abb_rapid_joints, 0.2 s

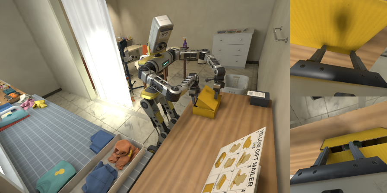R joints 73 19 -90 108 65 -90 90, 374 -13 95, 13 -1 -99, 0 100 -1, 64. L joints 87 24 -100 79 89 -78 55, 511 103 110, 2 0 -100, 0 100 0, 76. Torso joints 418. Base. Camera 677 -975 773, -56 64 -52, 80 58 -15
T_ROB_R: MoveAbsJ [73.2,18.8,-90.3,108.4,65.5,-89.9,89.6], vmax, fine, tool0;
T_ROB_R: g_MoveTo 64.0;
T_ROB_L: MoveAbsJ [87.0,23.8,-99.6,78.6,88.7,-78.2,55.4], vmax, fine, tool0;
T_ROB_L: g_MoveTo 76.0;
Set_torso [418.5];
Set_base [0.0,0.0,0.0];

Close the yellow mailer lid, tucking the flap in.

T_ROB_R: MoveAbsJ [73.0,19.1,-90.4,108.7,64.8,-89.5,89.7], vmax, fine, tool0;
T_ROB_R: g_MoveTo 64.1;
T_ROB_L: MoveAbsJ [85.5,23.8,-100.2,78.7,88.4,-77.3,55.3], vmax, fine, tool0;
Set_base [-0.1,0.0,0.0];
